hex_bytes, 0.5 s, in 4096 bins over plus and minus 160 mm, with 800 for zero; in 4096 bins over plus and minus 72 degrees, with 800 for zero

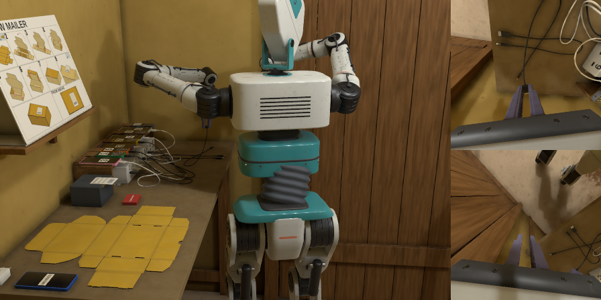R 149 550 2169, -10 98 16, -85 0 -53, 20. L -94 577 2172, -6 91 41, -99 0 -16, 15. Base. Camera 703, 0 31 95, 100 2 0

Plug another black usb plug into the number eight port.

800800800800800800D888C1CF46C06347F041CFFF800800800
